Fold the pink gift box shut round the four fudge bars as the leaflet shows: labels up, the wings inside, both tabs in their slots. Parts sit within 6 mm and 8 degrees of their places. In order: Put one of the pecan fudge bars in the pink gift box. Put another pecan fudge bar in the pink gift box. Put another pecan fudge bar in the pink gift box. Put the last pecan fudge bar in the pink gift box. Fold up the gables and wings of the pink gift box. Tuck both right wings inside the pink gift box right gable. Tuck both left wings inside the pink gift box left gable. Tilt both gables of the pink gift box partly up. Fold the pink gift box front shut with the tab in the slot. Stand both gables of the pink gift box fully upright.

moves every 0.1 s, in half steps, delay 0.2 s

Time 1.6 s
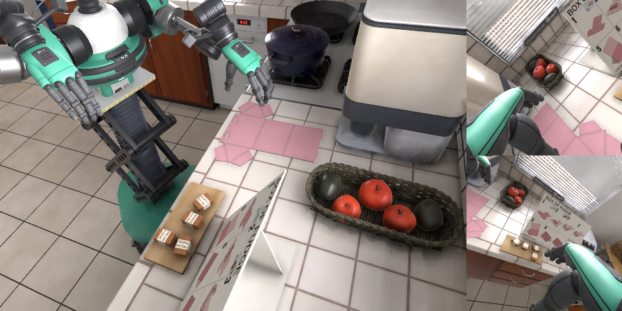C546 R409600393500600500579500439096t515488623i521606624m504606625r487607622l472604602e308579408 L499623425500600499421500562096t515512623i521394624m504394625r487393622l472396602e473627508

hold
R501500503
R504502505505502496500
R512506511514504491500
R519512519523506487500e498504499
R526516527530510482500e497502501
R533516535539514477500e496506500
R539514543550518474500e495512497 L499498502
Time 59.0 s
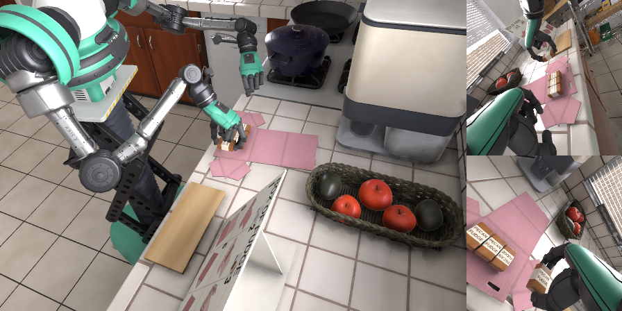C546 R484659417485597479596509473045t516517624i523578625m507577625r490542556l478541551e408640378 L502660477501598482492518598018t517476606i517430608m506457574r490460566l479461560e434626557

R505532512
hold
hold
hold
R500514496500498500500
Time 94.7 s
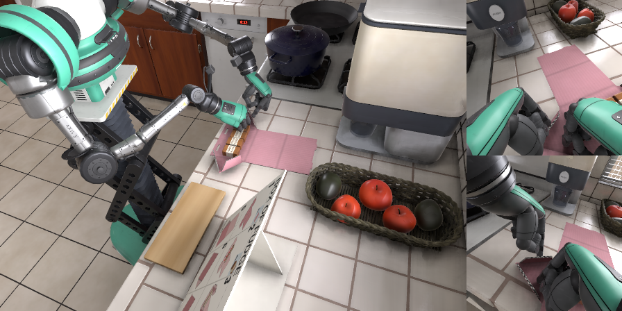C546 R493675457513591540596499470000t521544580i518545623m506544574r490540567l478539560e398647392 L505669460470590469407479531000t521456580i517452624m506456575r490460566l477461560e444622550

Ri499505502 L494510503498500499500
L495496509488500492500
L497482514481500485500
Ri498508502 L497472519473500482500i499500500
L498470517472500481500
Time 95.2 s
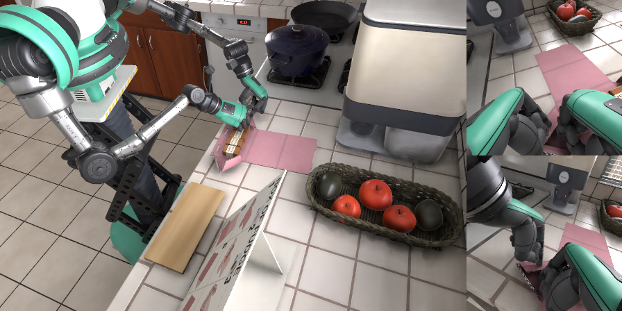C546 R493675457513590540596499471000t521544581i518545624m506544574r491540566l478539560e398647392 L503671460472590466407483531000t521456580i518454624m506456575r490460566l477461560e441623553

Ri498508502r499500500 L498470517472498481500i500499500
R500508500 L497470514473498482500i500499500
R499500497i498509503 L494476512483500489500
R498490495r500501501 L490486511493500496500
R499482493i498508502 L488490510
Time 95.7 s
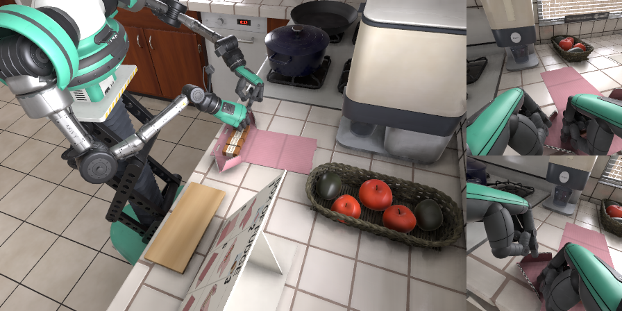C546 R493675457513591540596499471000t521544581i517546624m506544574r490540566l478539560e398647392 L502663464487583446405506532000t521456580i518455624m506456575r490460566l477461560e431620564

R497474492i499506501 L488492510
R495460475497500492500i501496499 L497494514498500499500
R493450453495500484500i501496499r500499499 L507494517497500496500
R486448427495500479500 L514494521497500494500
R482454409498500481500i500495499 L519496524497500494500
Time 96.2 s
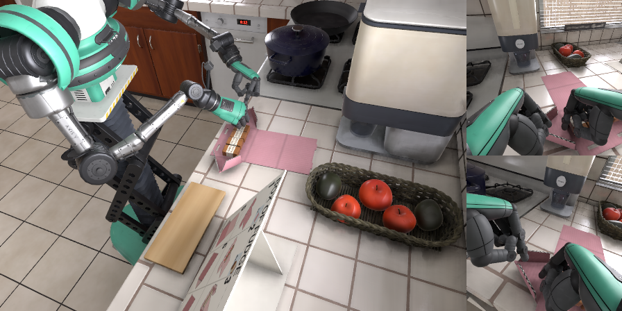C546 R492669455514591540595498470000t521544581i516556626m506544574r490541567l478539560e397647390 L500660467489581443406509531000t521456580i518455624m506456575r490460566l477461560e428618568

R476470395503500486500e441472409 L522502527496500491500
R472486389506498489500e434458401 L521508529492502489500
R469496387506498492500i500499500e429446402 L514518525490502488500
R468498389507498495500 L510524521490500488500
R468498389507498495500 L503530513493500492500
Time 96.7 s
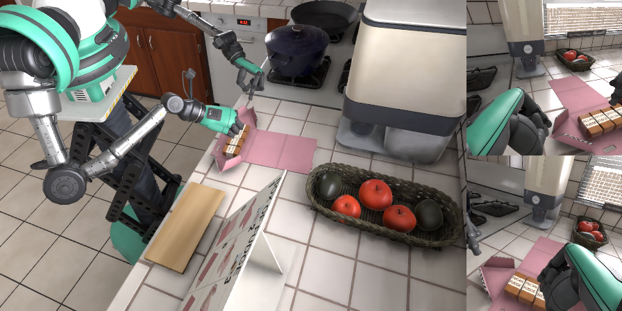C546 R488659431527588540594484471000t521544581i517547624m506544574r490540566l478539560e384641370 L505660473494580440407517532000t521456580i518455624m506456575r490460566l477461560e427614571

R468498389506500492500 L501530507495500493500
R468504389507500490500 L501528503
R470516397509498491500 L498526499
R477542423511496488500 L499526497
R485566454512496486500 L498524495
